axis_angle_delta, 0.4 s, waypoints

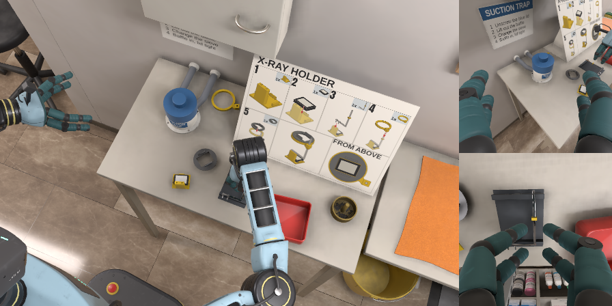R 535 -230 63, 0 0 -100, 9 -100 0, 18, tips 19 -17 131, 19 17 131, -19 17 131, -19 -17 131. L 472 207 255, 74 -52 -43, -58 -82 0, 112, tips 19 66 131, 19 -66 131, -19 -66 131, -19 66 131. Base. Camera 154 -375 1252, 34 18 -92, 46 -89 0

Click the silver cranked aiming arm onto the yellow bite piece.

right position: 0.1 0.2 -4.1; rotation: -0.27 0.18 0.95 0.5; gripper: 1.8; thumb: 0.0 0.0 0.0; index: 0.0 0.0 0.0; middle: 0.0 0.0 0.0; ring: 0.0 0.0 0.0
left position: 0.0 0.0 0.0; rotation: 0.33 -0.93 -0.19 0.1
